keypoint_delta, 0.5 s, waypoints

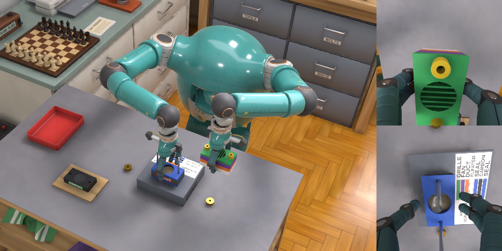R -26 1274 1151, 0 100 0, 45 0 89, 70, tips 0 -44 145, 12 43 147, -12 43 146. L 132 1167 1085, 1 100 0, -45 0 -90, 48, tips 0 32 145, 12 -33 146, -12 -33 146. Base. Camera 1366, 2 68 73, 100 -3 0

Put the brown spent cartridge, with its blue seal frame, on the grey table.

R500517500504500506496500494t500504500i500496500m500497500 L500500501507499512494500485t500476493i500520495m500520496 B500500500
